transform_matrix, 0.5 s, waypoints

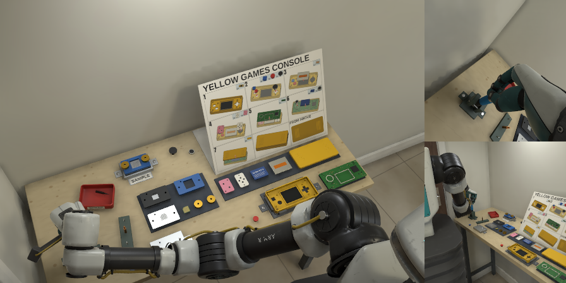R 566 -428 935, 1 0 -100, 44 -90 1, 0, tips 25 50 119, 22 54 125, 6 59 125, -10 42 57, -22 41 52. Base. Camera 361 111 1993, -16 -57 -80, -97 22 4
matrix: 0.900 0.436 0.008 0.566 0.436 -0.900 -0.004 -0.428 0.005 0.007 -1.000 0.935; gripper: 0.000; thumb: 0.025 0.050 0.119; index: 0.022 0.054 0.125; middle: 0.006 0.059 0.125; ring: -0.010 0.042 0.057; little: -0.022 0.041 0.052
base: 0.000 0.000 0.000

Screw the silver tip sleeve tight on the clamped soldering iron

matrix: 0.897 0.443 0.001 0.562 0.443 -0.897 0.002 -0.424 0.002 -0.001 -1.000 0.935; gripper: 0.048; thumb: 0.013 0.014 0.124; index: 0.024 0.075 0.126; middle: 0.006 0.076 0.125; ring: -0.010 0.040 0.065; little: -0.021 0.040 0.059
